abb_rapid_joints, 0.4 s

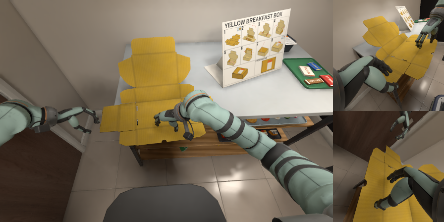R joints 35 29 -40 119 72 -95 28, 390 -27 906, 4 -3 -100, 44 90 -1, 64, tips 12 1 105, 17 78 106, 3 78 106. L joints 9 66 -11 119 105 -64 30, 387 247 947, -21 -46 -86, -91 42 0, 30, tips 13 -18 105, 18 -61 106, 3 -61 105. Torso joints 284. Base. Camera 112 -4 1403, 58 -4 -81, -7 -100 1
T_ROB_R: MoveAbsJ [35.0,28.7,-39.9,118.9,71.8,-94.7,28.3], vmax, fine, tool0;
T_ROB_R: g_MoveTo 63.9;
T_ROB_R: Set_thumb [12.4,1.2,104.7];
T_ROB_R: Set_index [17.5,77.7,105.5];
T_ROB_R: Set_middle [3.3,77.6,105.6];
T_ROB_L: MoveAbsJ [8.7,66.4,-10.7,119.3,105.1,-63.7,30.5], vmax, fine, tool0;
T_ROB_L: g_MoveTo 30.2;
T_ROB_L: Set_thumb [12.7,-18.0,104.7];
T_ROB_L: Set_index [18.1,-60.7,105.6];
T_ROB_L: Set_middle [3.4,-60.8,105.3];
Set_torso [284.5];
Set_base [0.0,0.0,0.0];

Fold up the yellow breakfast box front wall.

T_ROB_R: MoveAbsJ [39.5,28.2,-38.2,106.9,79.6,-89.2,13.0], vmax, fine, tool0;
T_ROB_R: g_MoveTo 55.1;
T_ROB_R: Set_thumb [12.4,5.2,104.7];
T_ROB_R: Set_index [17.5,73.7,105.5];
T_ROB_R: Set_middle [3.3,72.6,105.6];
T_ROB_L: MoveAbsJ [1.0,59.3,-8.3,126.3,101.6,-56.9,16.0], vmax, fine, tool0;
T_ROB_L: g_MoveTo 49.4;
T_ROB_L: Set_thumb [12.7,-8.0,104.7];
T_ROB_L: Set_index [18.1,-70.7,105.6];
T_ROB_L: Set_middle [3.4,-70.8,105.3];
